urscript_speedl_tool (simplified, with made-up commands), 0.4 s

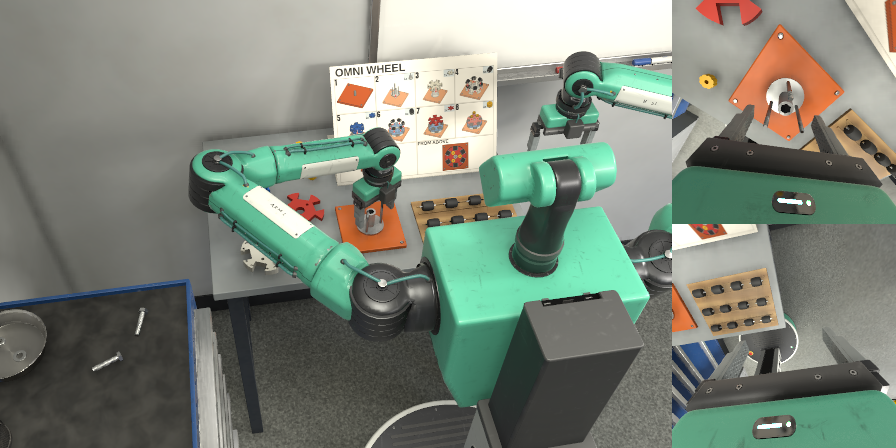R 494 1112 1158, 0 100 0, 99 0 17, 110. L 102 1292 1133, 0 100 0, 77 0 64, 85. Base. Camera 1362, 1 76 65, 100 -1 0

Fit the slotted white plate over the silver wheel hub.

right: speedl(in_tool([0.000, 0.000, 0.000, 0.00, 0.00, 0.00]), a=5)
right: rq_move(0)
left: speedl(in_tool([0.003, -0.003, -0.067, 0.00, 0.00, 0.07]), a=5)
left: rq_move(57)
set_base([0.000, 0.000, 0.000])
